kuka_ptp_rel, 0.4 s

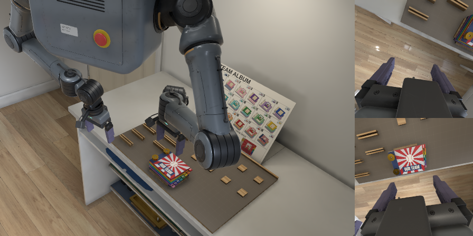R joints -41 30 -35 132 31 -81 40, 129 -183 190, 0 0 -100, -45 -89 0, 94. L joints 24 38 -114 124 12 -82 85, 93 84 165, 17 -3 -99, -22 -98 0, 94. Torso joints 718. Base. Camera -803 -502 1053, 76 24 -60, 36 -93 8

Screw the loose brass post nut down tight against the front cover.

END
